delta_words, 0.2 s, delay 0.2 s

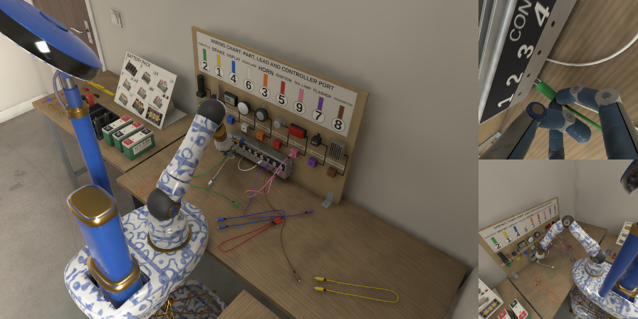R -33 1174 1376, 27 91 31, -60 41 -69, 14, tips 0 28 102, 9 1 134, -9 1 134. Base. Camera 1236, 0 66 75, 100 -1 0

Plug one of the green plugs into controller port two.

R right 7 away 9 tipnear 1 tipleft 1 close 14t500500500i487500492m512498492 B500500500
